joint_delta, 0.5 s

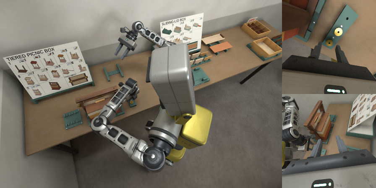R joints 60 59 -33 92 -64 83 -44, 484 -236 311, 21 79 -57, 97 -26 0, 45. L joints 76 -2 -91 94 -104 90 76, 325 -97 71, 0 0 -100, -35 -94 0, 44. Torso joints 419. Base. Camera 115 294 958, 17 -46 -87, -90 -44 6

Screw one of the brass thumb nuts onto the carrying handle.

L492499492499490492502500 B500500500
